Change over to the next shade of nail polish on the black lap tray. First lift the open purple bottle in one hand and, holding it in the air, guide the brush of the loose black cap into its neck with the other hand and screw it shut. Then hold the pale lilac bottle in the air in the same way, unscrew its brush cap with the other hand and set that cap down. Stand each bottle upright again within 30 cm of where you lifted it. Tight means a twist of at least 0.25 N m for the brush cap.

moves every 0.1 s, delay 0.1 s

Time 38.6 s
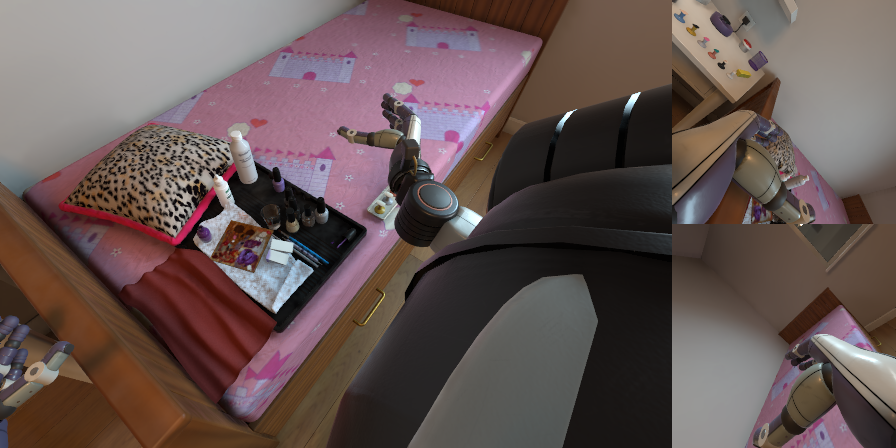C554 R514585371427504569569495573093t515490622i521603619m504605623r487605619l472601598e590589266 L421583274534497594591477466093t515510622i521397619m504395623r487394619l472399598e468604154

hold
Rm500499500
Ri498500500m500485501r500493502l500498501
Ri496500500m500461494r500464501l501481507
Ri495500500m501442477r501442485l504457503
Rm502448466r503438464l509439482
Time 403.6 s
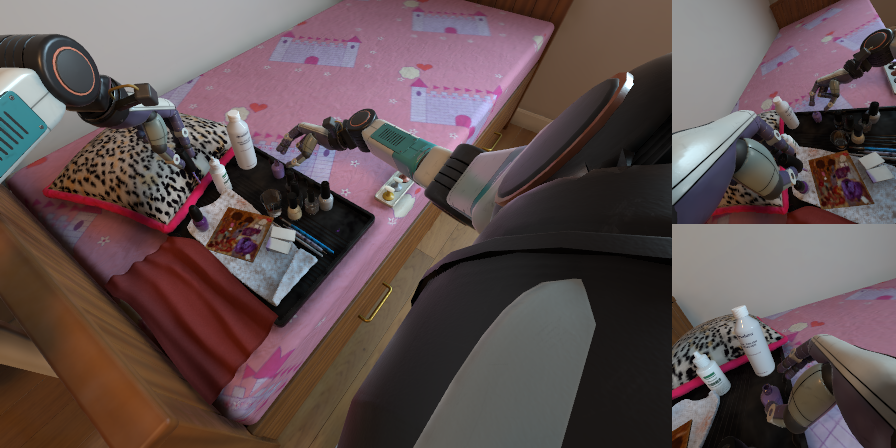C554 R469637405427560468458496591042t515519622i523576623m506576623r491531578l481532570e549585329 L433595356516598490500490400013t514467622i524439623m507440622r492472564l483469557e419546255

R502497500
hold
Lt504484494m499505498
hold
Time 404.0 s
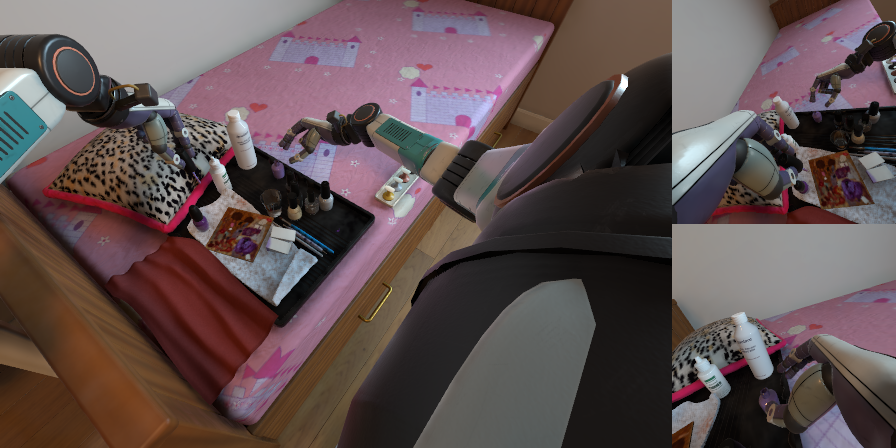C554 R471635405426560468458497591042t515519622i523576623m506576623r491531578l481532570e551584329 L433595356516598490500490400013t514467622i524439623m507440622r492472564l483469557e419546255

hold
hold
hold
hold
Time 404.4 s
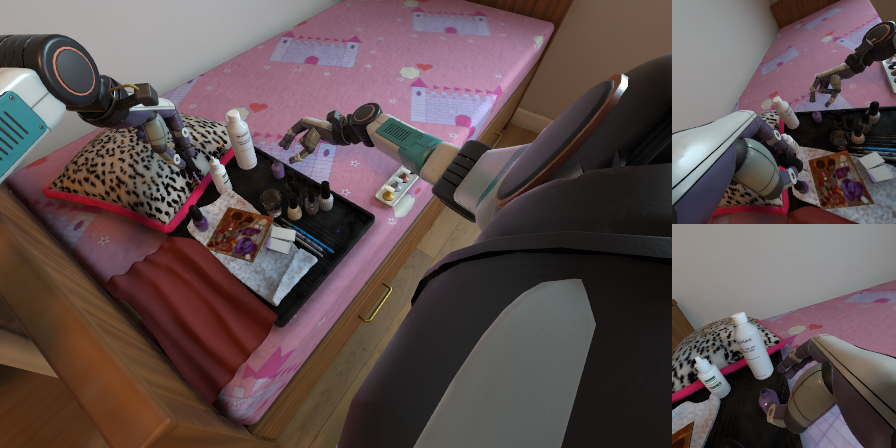C554 R471635405426560468458496591042t515519622i523576623m506576623r491531578l481532570e551584329 L433595356516598490500490400012t515467622i524439623m506440622r492472564l483469557e419546255

Lt503483494i498509498m500505498
hold
hold
Lt503482493i499510497m500506498
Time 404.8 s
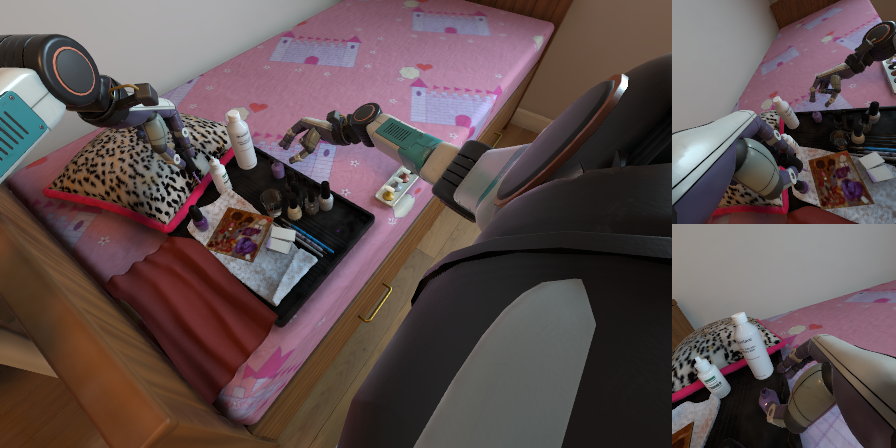C554 R471635405426560468458496591042t515519622i523576623m506576623r491531578l481532570e550584329 L433595356516598490500490400012t515467622i523439623m506440622r492472564l483469557e419546255

hold
Li498511497
Lm500507497
hold
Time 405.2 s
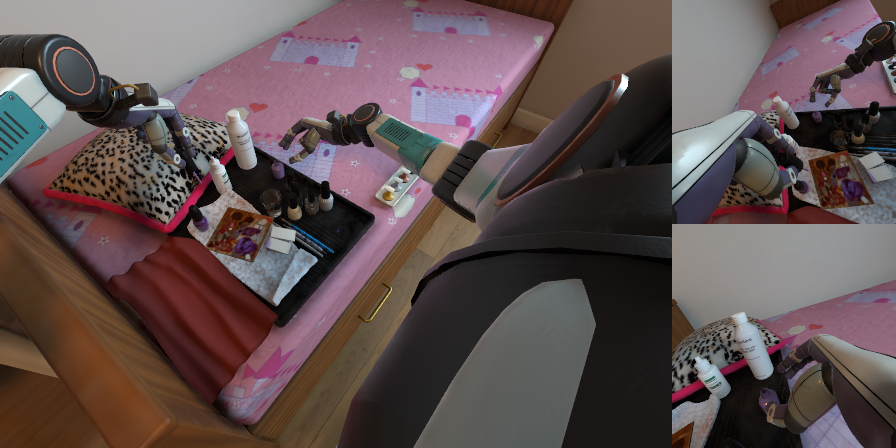C554 R471635405426560468458496591042t515519622i523576623m506576623r491531578l481532570e550584329 L433595356516598490500490400012t515466622i524438623m506440622r492472564l483469557e419546255

Lt502486495i498510497m500505498
hold
hold
hold
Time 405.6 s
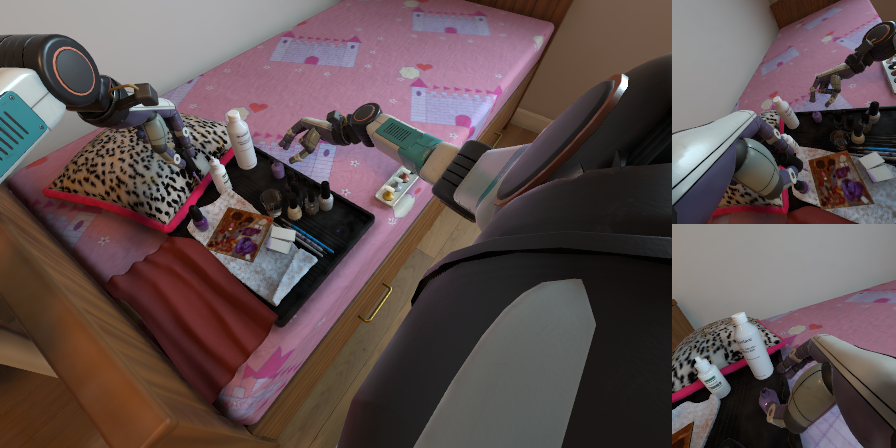C554 R471635405426560468458496591042t515519622i523576623m506576623r491531578l481532570e550584329 L433595356516598490500490400012t515466622i523438623m506440622r492472564l483469557e419546255

hold
hold
hold
hold
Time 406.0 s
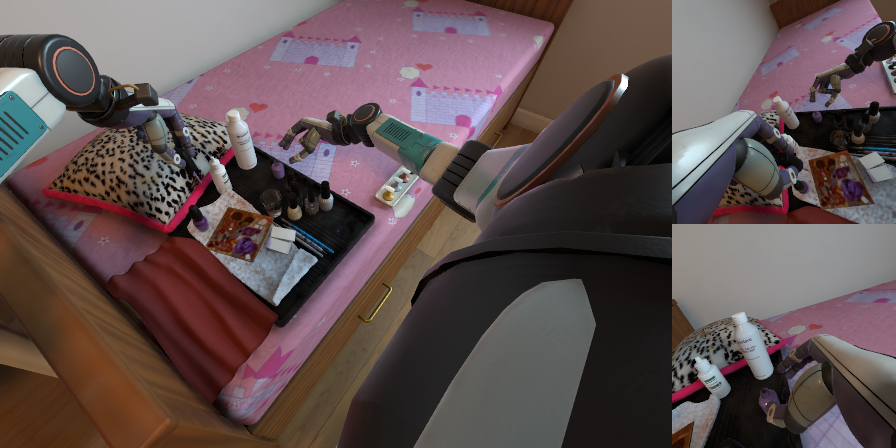C554 R471635405426560468458496591042t515519622i523576623m506576623r491531578l481532570e550584329 L433595356516598490500490400013t515466622i523438623m506440622r492472564l483469557e419546255

hold
hold
hold
hold
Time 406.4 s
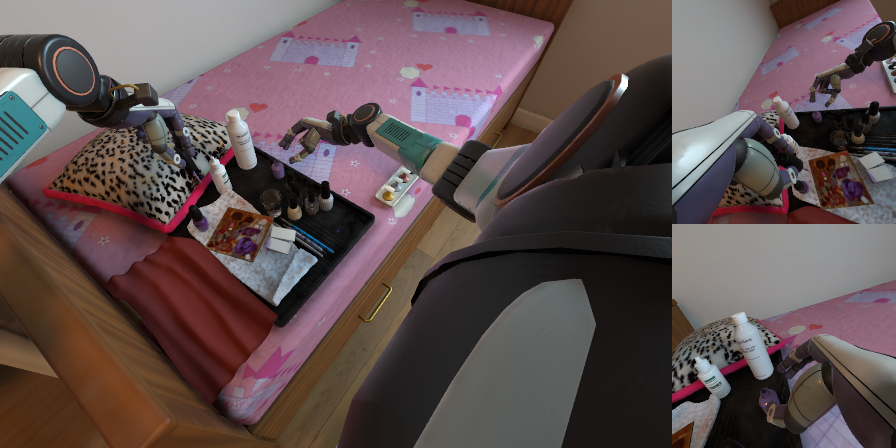C554 R471635405426560468458496591042t515519622i523576623m506576623r491531578l481532570e550584329 L433595356516598490500490400013t515466622i523438623m506440622r492472564l483469557e419546255

hold
hold
hold
hold
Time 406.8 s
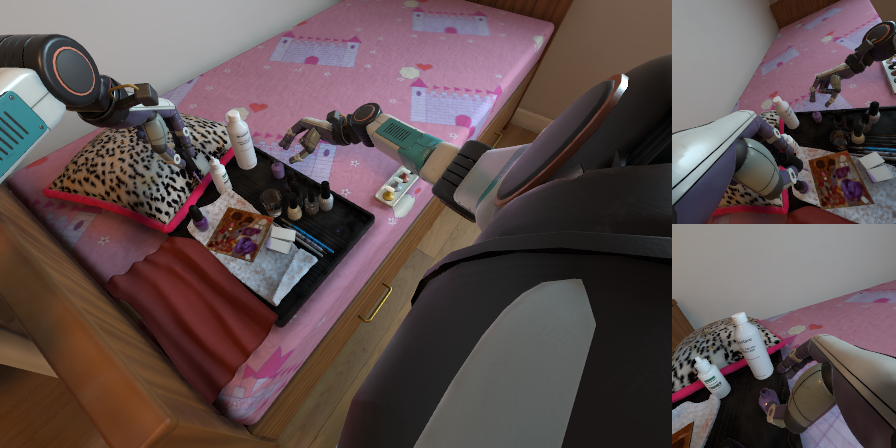C554 R471635405426560468458496591042t515519622i523576623m506576623r491531578l481532570e550584329 L433595356516598490500490400013t515466622i523438623m506440622r492472564l483469557e419546255

hold
hold
hold
hold
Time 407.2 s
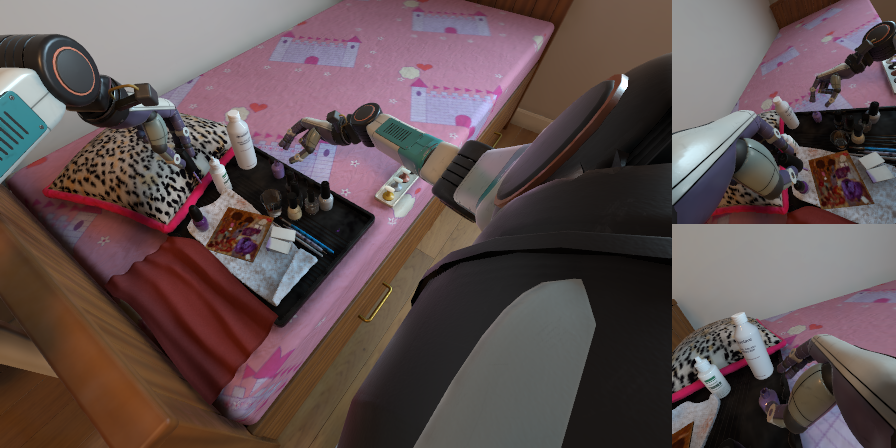C554 R471635405426560468458496591042t515519622i523576623m506576623r491531578l481532570e550584329 L433595356516598490500490400013t515466622i523438623m506440622r492472564l483469557e419546255

hold
Lt501486495
hold
hold
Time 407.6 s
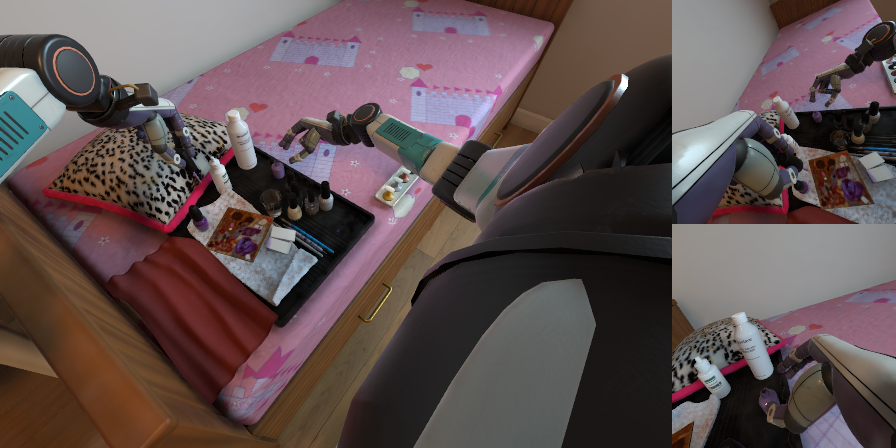C554 R471635405426560468458496591042t515519622i523576623m506576623r491531578l481532570e550584329 L433595356516598490500490400013t515466622i523438623m506440622r492472564l483469557e419546255

hold
hold
hold
hold
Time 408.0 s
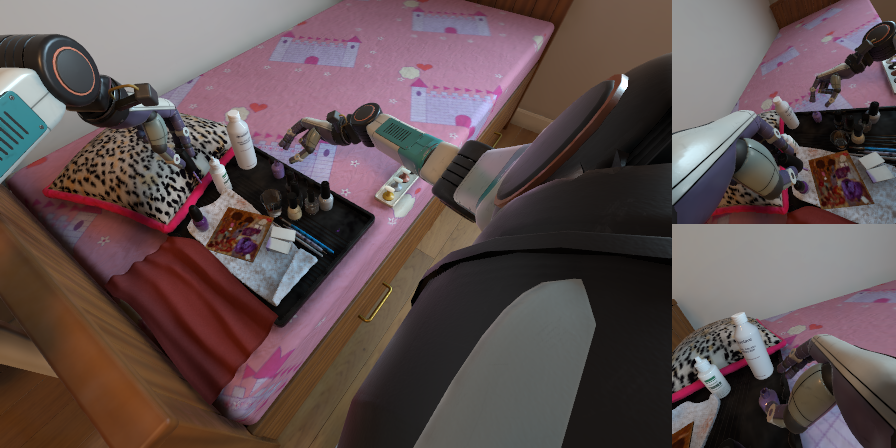C554 R471635405426560468458496591042t515519622i523576623m506576623r491531578l481532570e550584329 L433595356516598490500490400013t515466622i523438622m506440622r492472564l483469557e419546255

hold
hold
hold
hold
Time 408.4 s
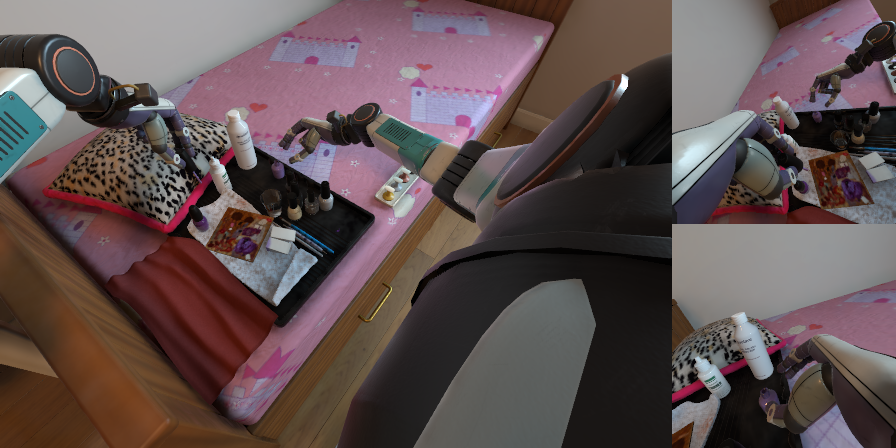C554 R471635405426560468458496591042t515519622i523576623m506576623r491531578l481532570e550584329 L433595356516598490500490400013t515466622i523438622m506440622r492472564l483469557e419546255

hold
hold
hold
hold
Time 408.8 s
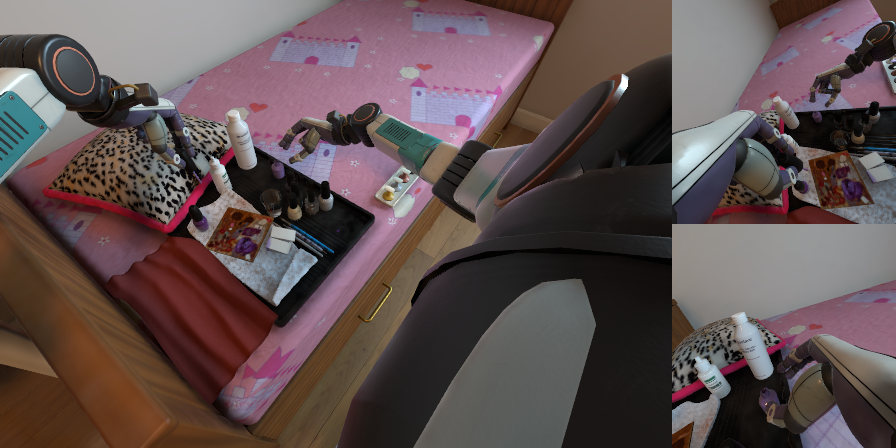C554 R471635405426560468458496591042t515519622i523576623m506576623r491531578l481532570e550584329 L433595356516598490500490400013t515466622i523438622m506440622r492472564l483469557e419546255

hold
hold
R500487500
R500474500
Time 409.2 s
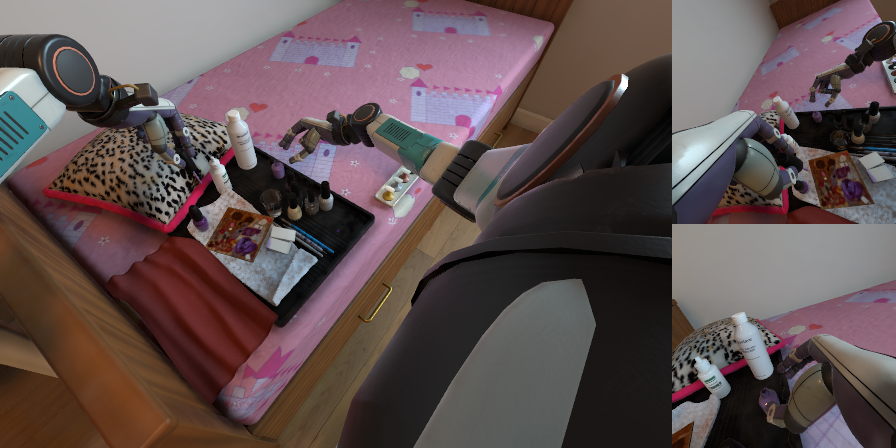C554 R471635405426560468458496591042t515519622i523576623m506576623r491531578l481532570e550584329 L433595356516598490500490400013t515466622i523438622m506440622r492472564l483469557e419546255

R501467500
R501467500
R500471500e517484507
R500478499
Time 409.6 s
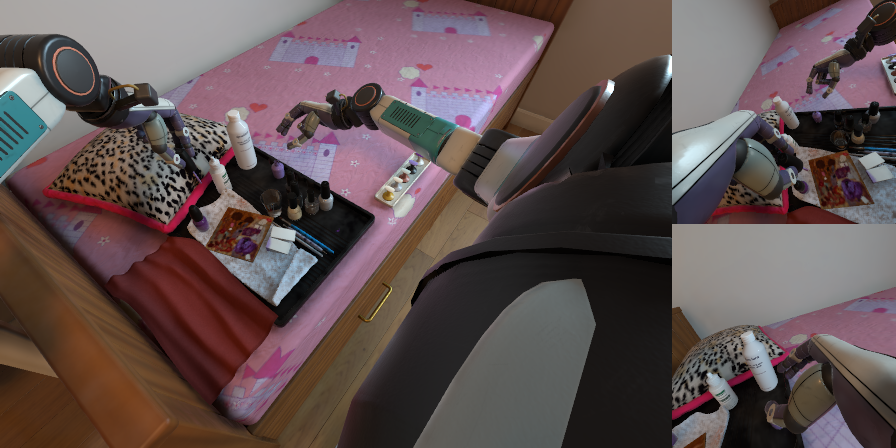C554 R471622406427560468458496591042t515519622i523576623m506576623r491531578l481532570e558579331 L433595356516598490500490400013t515466622i523438622m506440622r492472564l483469557e419546255

R500488499
hold
R500499500
hold
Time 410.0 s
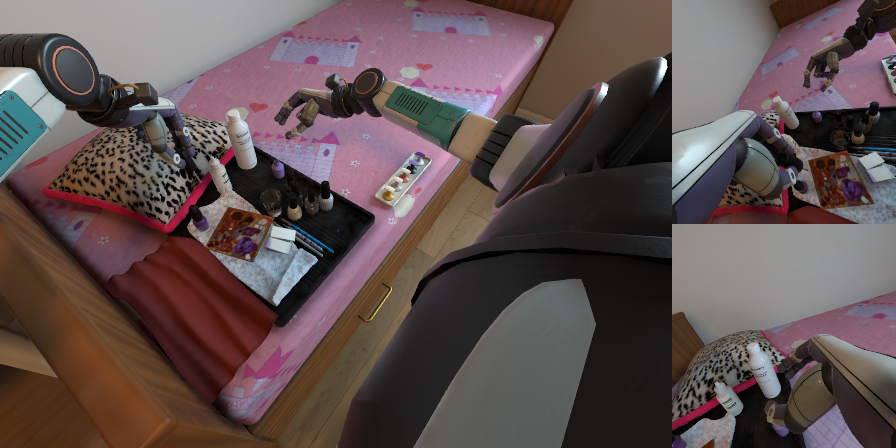C554 R471616405427560468458497591042t515519622i523576623m506576623r491531578l481532570e562576332 L433595356516598490500490400013t515466622i523438622m506440622r492472564l483469557e418546255

hold
hold
hold
Rt500498501i500504500m500498499
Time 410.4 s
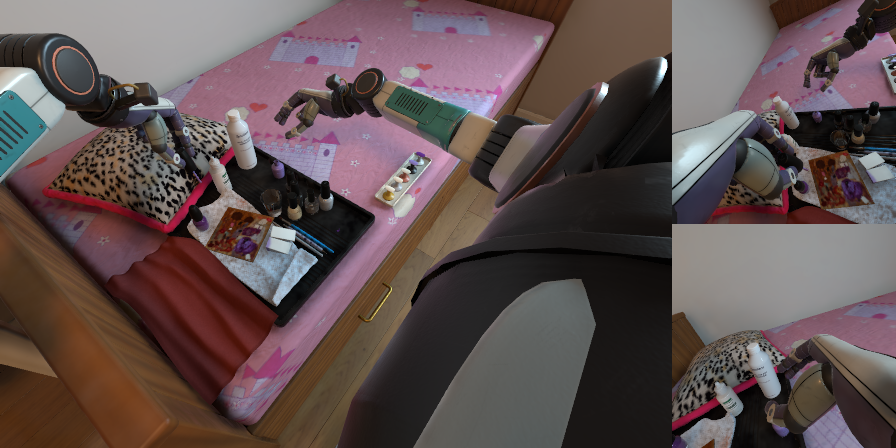C554 R471616405426560468458496591042t515519622i523576623m506576623r491531578l481532570e562576332 L433595356516598490500490400013t515466622i523438622m506440622r492472564l483469557e418546254

Rt500490502i498512499m499488496
Rt500480501i495521497m499474483
Rt500475500i495523496m500465469
Rt500480498i494516496m501475474
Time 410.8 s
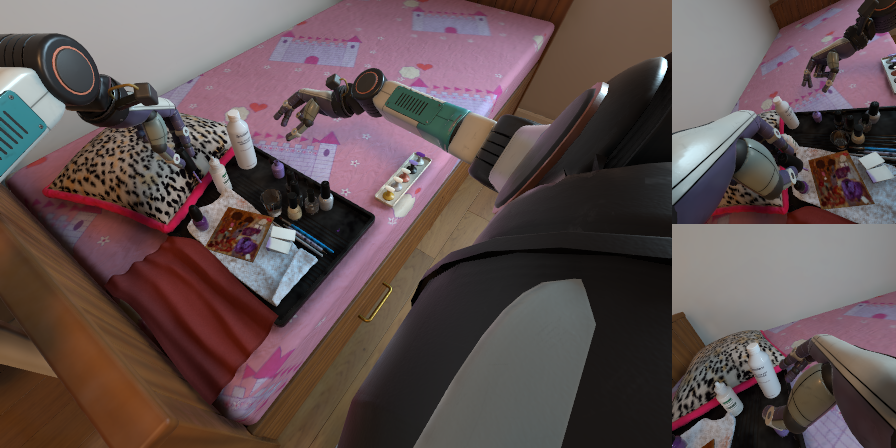C554 R471616405426560468458496591050t515510624i522587623m505564618r491531578l481532570e562576332 L433595356516598490500490400013t515466622i523438622m506440622r492472564l483469557e418546255

Rm501488484
Rm501495492
Rm500497494
Rm500498495
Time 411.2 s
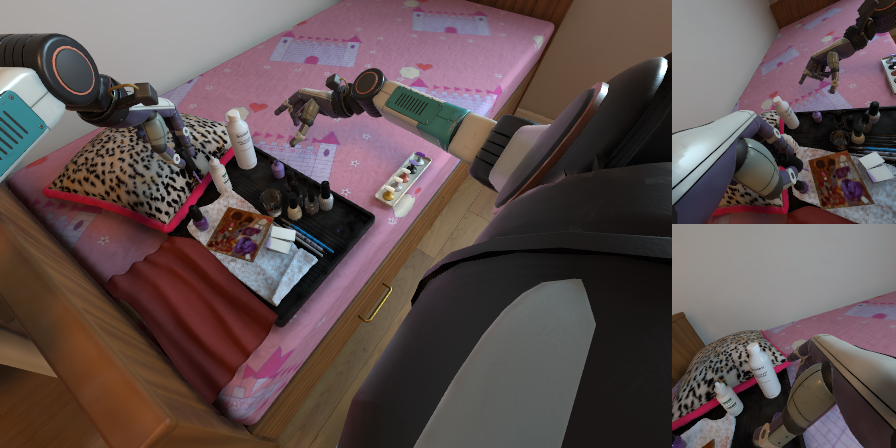C554 R471616405426560468458496591065t515490622i516603619m506538592r491531578l481532570e562576332 L433595356516598490500490400013t515466622i523438622m506440622r492472564l483469557e418546255

Lt500487495m500506497
hold
hold
hold
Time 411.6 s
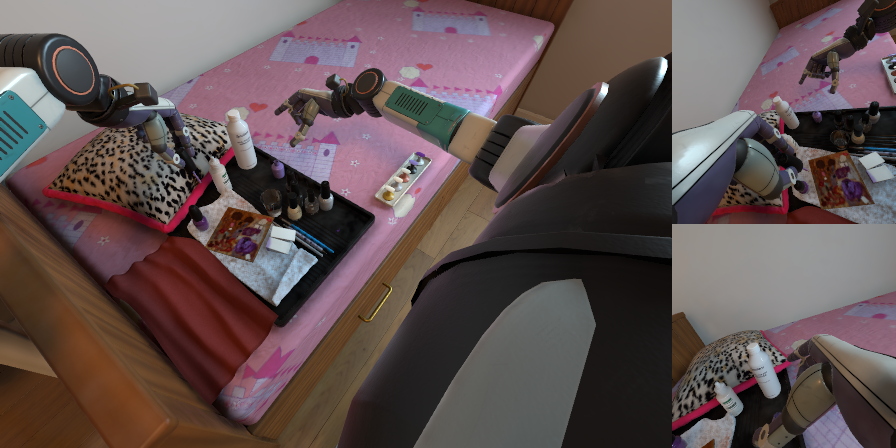C554 R471616405426560468458496591064t515490622i516603619m506536587r491531578l481532570e562576332 L433595356516598490500490400013t514467622i523439622m506440622r492472564l483469557e418546255

hold
R497500492505498495500t500502500i500499500 Lt502486496i499509498
R494501483511496490500t500506500i500496501
R493501479513495489500t500509500i499493502
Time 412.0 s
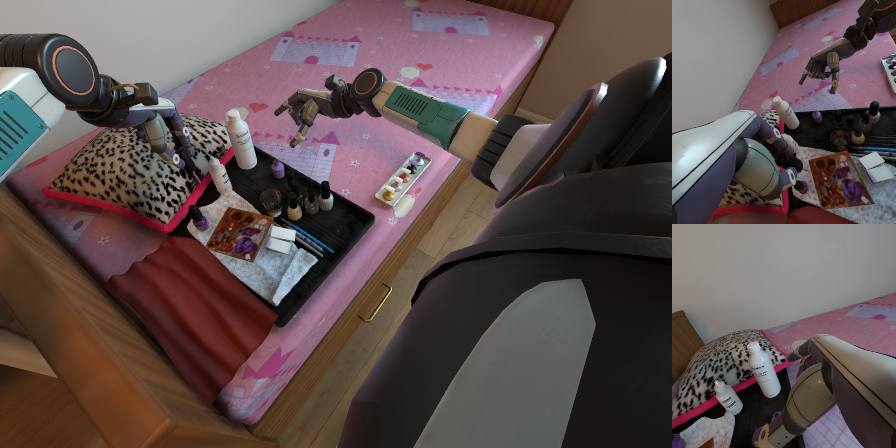C554 R470616404429563469457495590064t515490622i516603619m506536587r491531578l481532570e563575332 L433595356516598490500490400013t514467622i523439622m506440622r492472564l483469557e418546254

R493501479513494489500t500511500i499491502
R493501479513494489500t500511500i500493502
R493501479513495489500t500511500i500494502
R493502478513494489500t500511500i500494501
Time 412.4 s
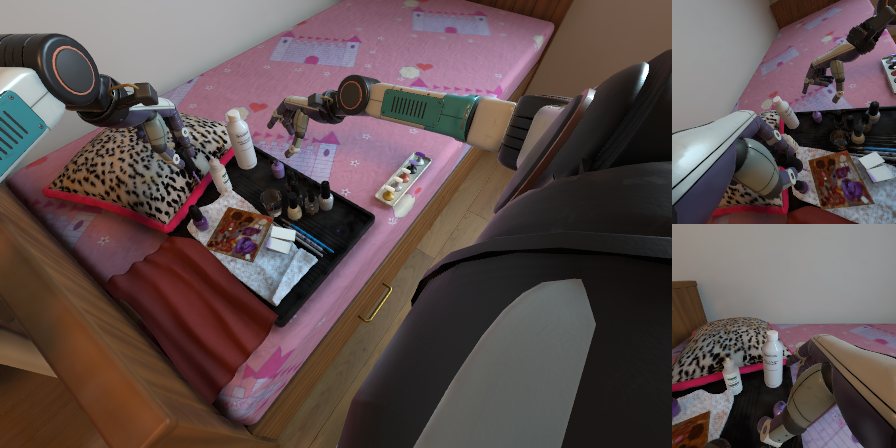C554 R468618395443580479448485584048t515502622i515594621m506536587r491531578l481532570e570567335 L433595356516598490500490400013t514467622i524439623m506440622r492472564l483469557e418546254

R492502479513494489500t500509500i500492501 Lt503485495
R492502479512495489500t500507500i500490501
R493502479513495489500i500491501
R493502480514494489500t500498500i500493500
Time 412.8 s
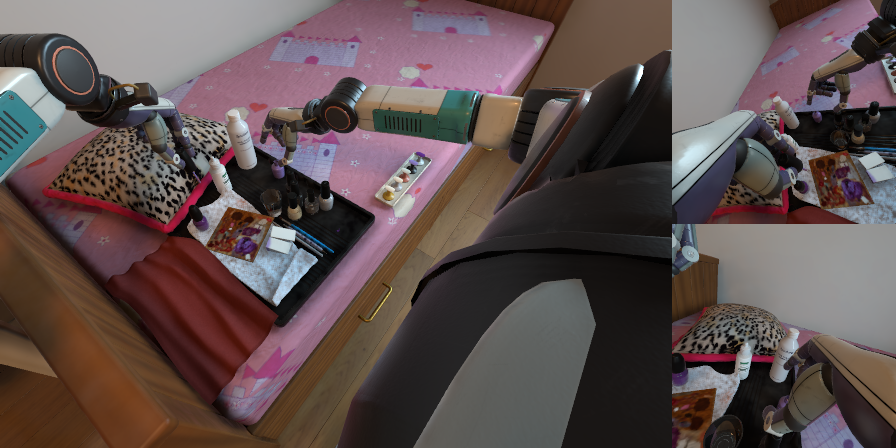C554 R465619386459591491438479576032t515513622i515585622m506536587r491531578l481532570e571566335 L433595356516598490500490400013t514467622i524439623m506440622r492472564l483469557e418546255

R493502479513494488500t501502500i501487500m500499498r500499497l501500499
R493502479513495488500t500495500i500499500m500501500r501500500l501500501
R493503479513495489500t500499500m500501500
R492503479513494489500t499502500i499505500m500501501r500500501
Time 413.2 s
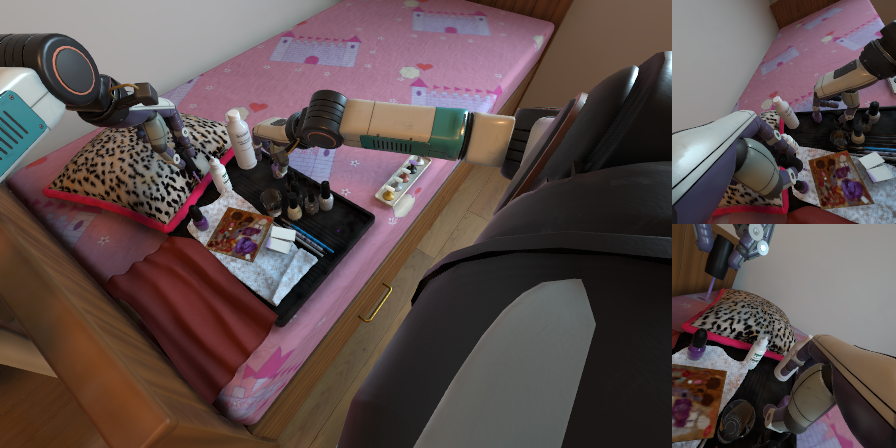C554 R462621378476597508428476566025t515515622i516574623m506536586r491531577l482532569e569571332 L433595356516598490500490400013t514467622i524439623m506440622r492472564l483469557e419546255

R492502479513494489500t500504500
R493503478513495489500
R493504478513495489500r500500499
R493503479513494489500
